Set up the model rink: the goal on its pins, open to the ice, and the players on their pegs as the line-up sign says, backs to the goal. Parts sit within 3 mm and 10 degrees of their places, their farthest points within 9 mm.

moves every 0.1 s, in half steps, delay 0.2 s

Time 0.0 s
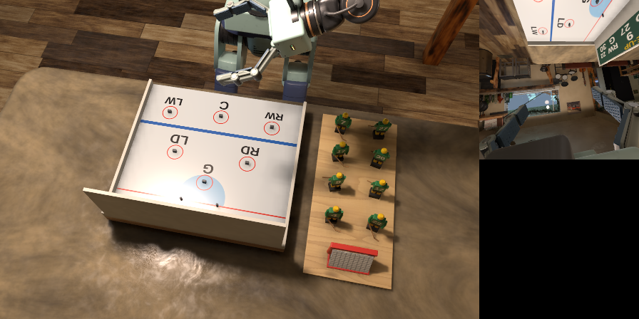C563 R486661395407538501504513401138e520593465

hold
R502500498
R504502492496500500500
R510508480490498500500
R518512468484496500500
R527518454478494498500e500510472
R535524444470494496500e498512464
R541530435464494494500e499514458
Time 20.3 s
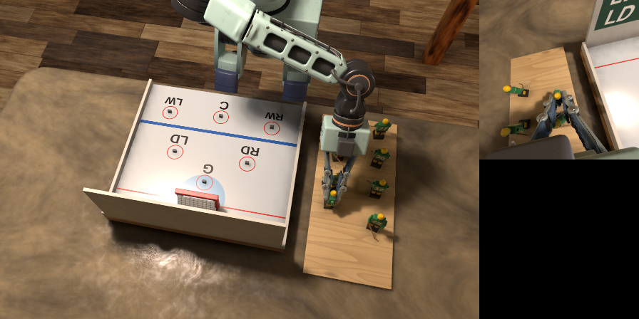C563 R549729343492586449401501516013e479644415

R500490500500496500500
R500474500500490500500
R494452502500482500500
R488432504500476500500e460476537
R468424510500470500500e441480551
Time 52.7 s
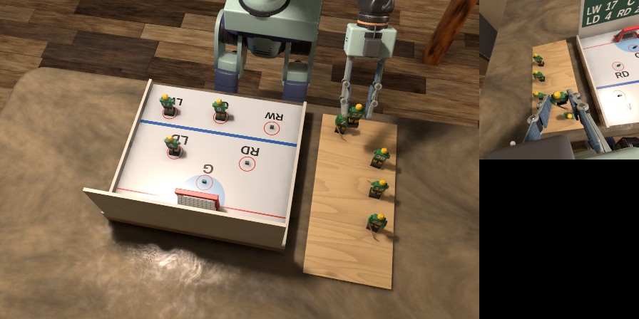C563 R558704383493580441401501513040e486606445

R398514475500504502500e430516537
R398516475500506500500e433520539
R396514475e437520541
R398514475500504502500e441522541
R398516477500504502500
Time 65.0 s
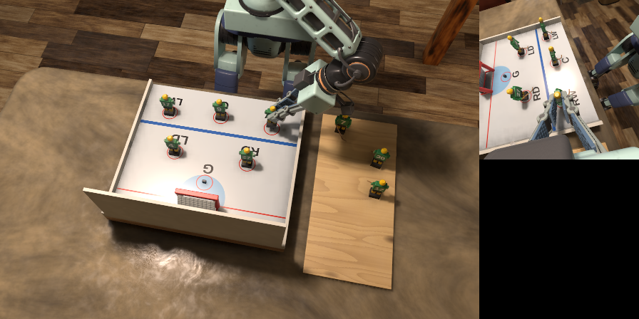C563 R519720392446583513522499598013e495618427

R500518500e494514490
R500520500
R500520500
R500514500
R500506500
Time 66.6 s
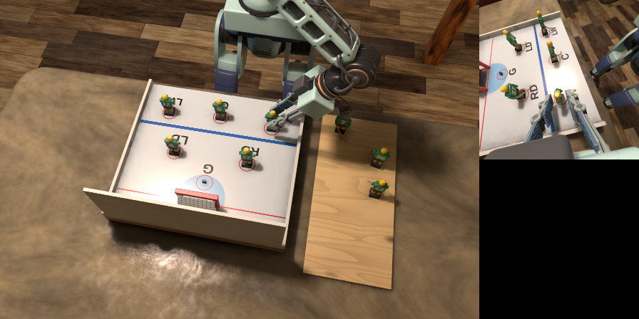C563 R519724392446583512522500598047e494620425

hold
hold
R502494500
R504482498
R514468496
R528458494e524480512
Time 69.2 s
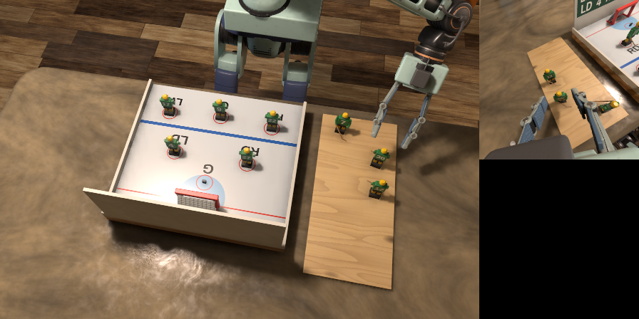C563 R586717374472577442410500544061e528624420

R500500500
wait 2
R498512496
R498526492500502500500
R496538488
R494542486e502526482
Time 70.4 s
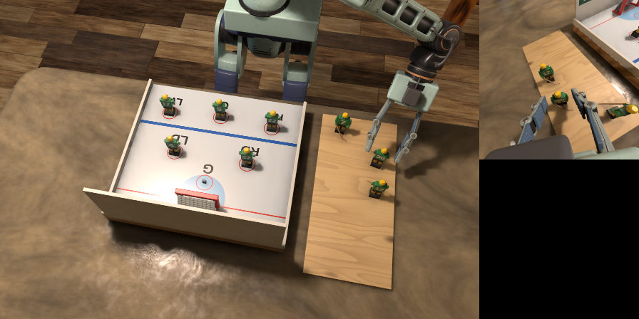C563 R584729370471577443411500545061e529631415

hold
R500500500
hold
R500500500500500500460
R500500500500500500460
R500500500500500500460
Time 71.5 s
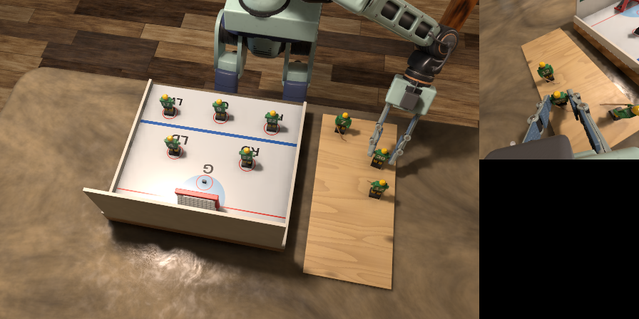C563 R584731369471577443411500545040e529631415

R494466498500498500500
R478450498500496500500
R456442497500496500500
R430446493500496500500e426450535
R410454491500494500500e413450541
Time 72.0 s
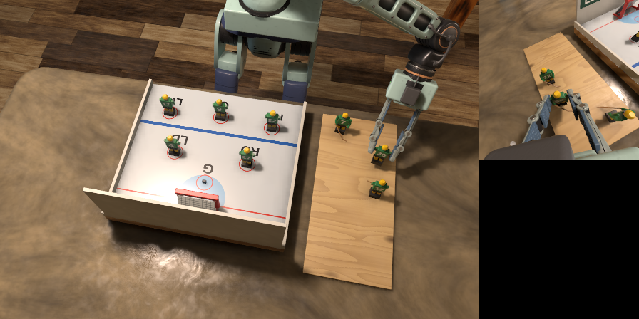C563 R581722369473577442410500543040e523623420

R398466489500494500500e413452549
R396472489500496502500e419456555
R398476489502496502500e425464559
R396478487502496500500e427466567
R398478489500496500500e435468571
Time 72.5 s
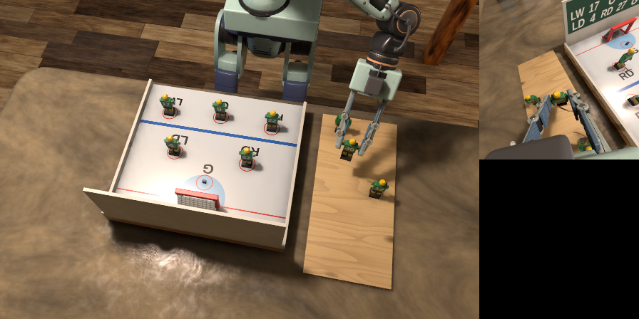C563 R555712366476577440407500538040e499611434

R396476489500496502500e439472575
R398478489500496502500e445478573
R396478487500496500500e447482573
R396478487500494500500e449486573
R396478489500494500500e451494569
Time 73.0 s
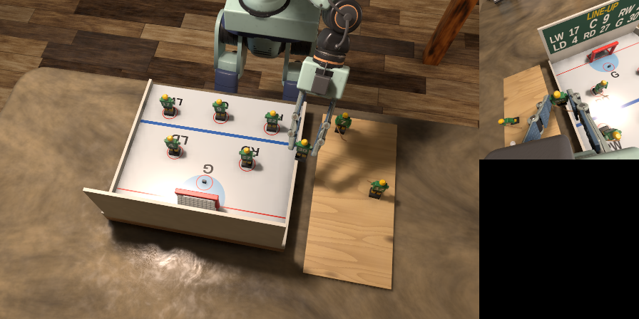C563 R526705363479577440406500533040e482604454

R394478489498496502500e451502563
R394480487498496502500
R394488487500496500500
R398498487500496500500
R398518489500494502500e444532529
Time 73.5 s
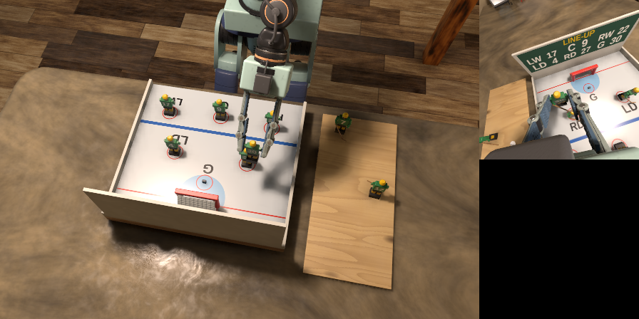C563 R498700360482577438404500528040e468605470

R406536491500494502500e442538515
R434554493498496500500
R464564494498496500500
R486560498
R496548500
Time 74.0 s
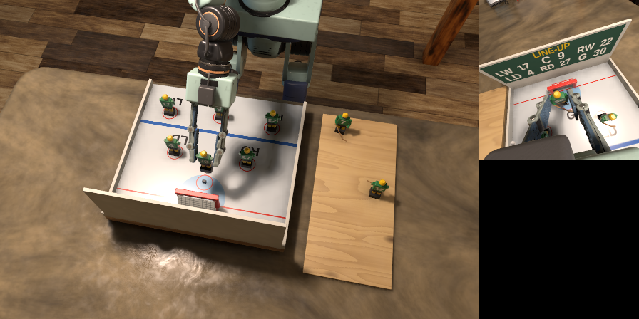C563 R474709357485577437403500523040e455615472

R500532502
R500518500
R500506500
hold
R500500500502498500500
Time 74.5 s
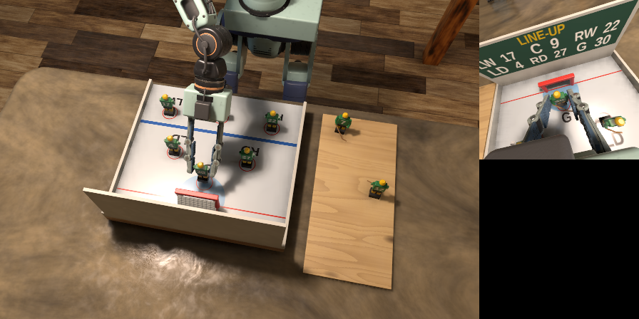C563 R473719357485576437402499522040e451619468

R500500500
hold
hold
R500506500
R498514500
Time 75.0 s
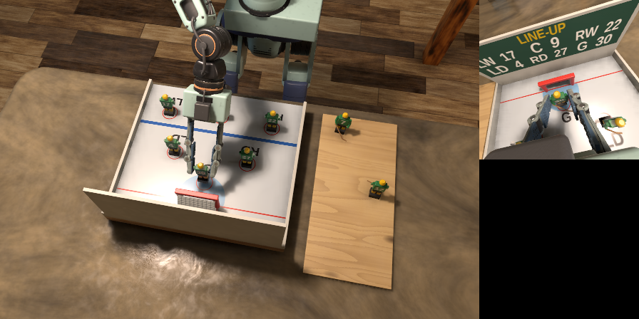C563 R473719357486577438402499521040e452619468

R498514500
R498512502
R498512502
R500516500500498500500
R500518500
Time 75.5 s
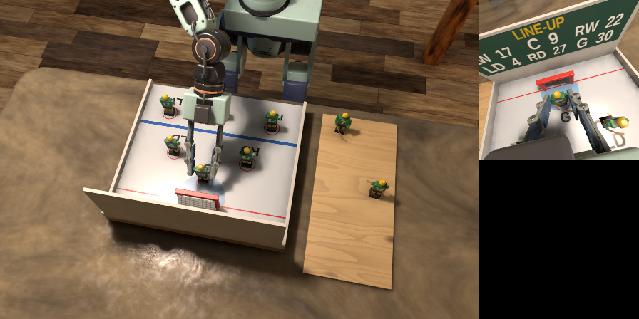C563 R472722357486577438402499521040e450621467

R500520500
R500520500
R500516500
R500506500
R500500500
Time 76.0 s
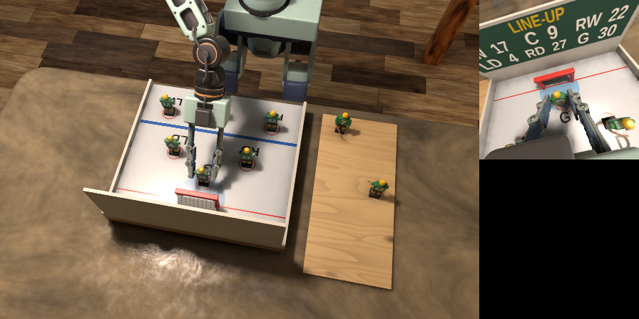C563 R472725357486576437402499520040e448624466

hold
hold
R500500500500500500533
hold
hold
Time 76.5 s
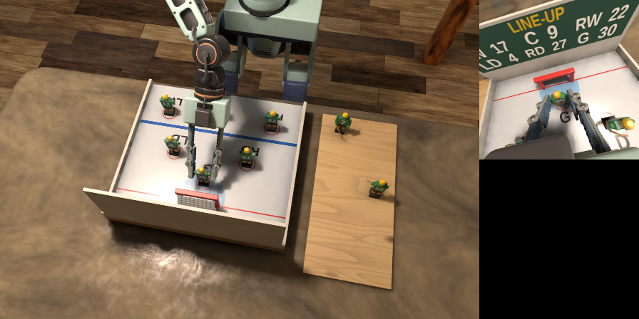C563 R472725357486577438402499520041e448623466

hold
hold
hold
R500496500
R500484504
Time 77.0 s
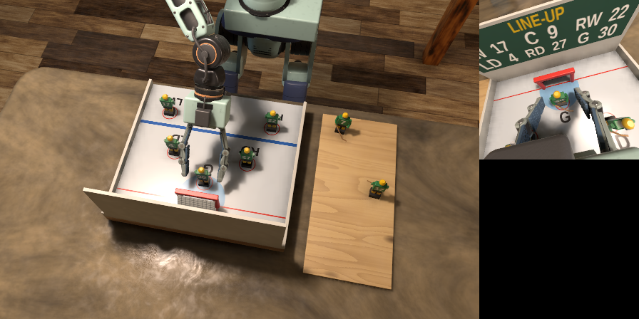C563 R472725357486577438402499520074e448623466

R500468508e512480522
R502448514
R504432520
R506416530
R508410538e547448575
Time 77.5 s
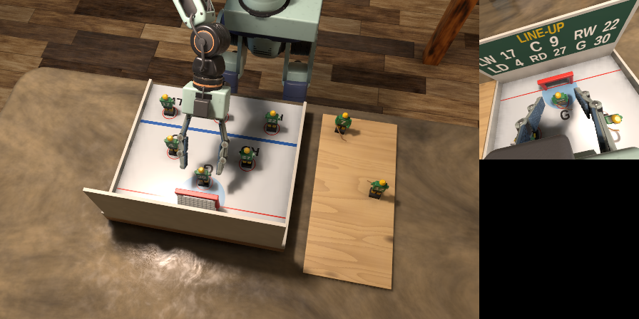C563 R473714360486577437402499520073e454615474

R509410544e531468582
R509414546e513488584
R509420544e499504576
R509430540
R506448530
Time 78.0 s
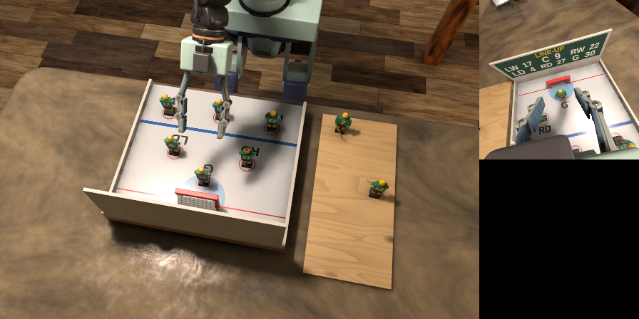C563 R475690372486577437402499520073e462607495

R504462522
R502474514
R500486508
R500494504
hold
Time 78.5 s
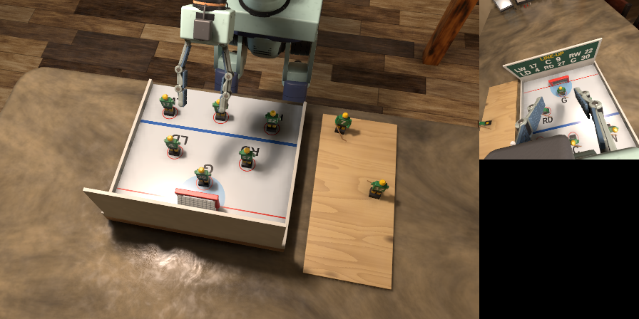C563 R477680378487577438402499520073e460610503

hold
hold
hold
hold
hold
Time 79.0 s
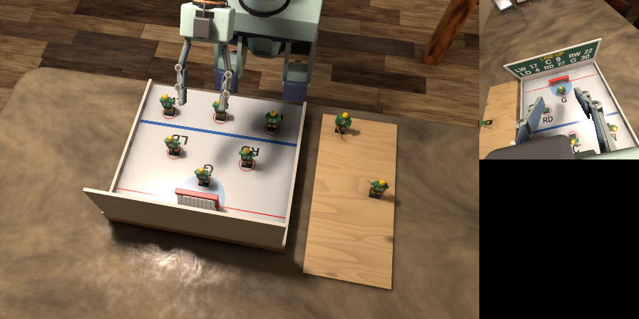C563 R477680378487577438402499520073e460610504

hold
hold
hold
hold
hold
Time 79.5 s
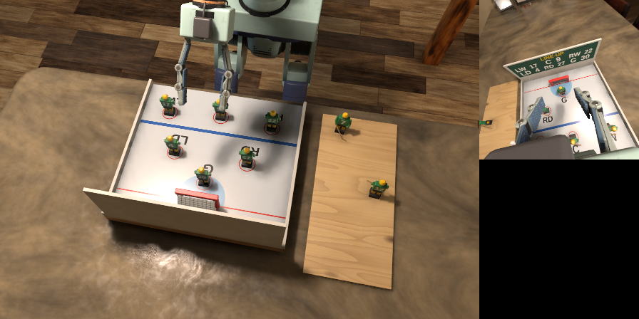C563 R477680378487577438402499520073e460610504

done
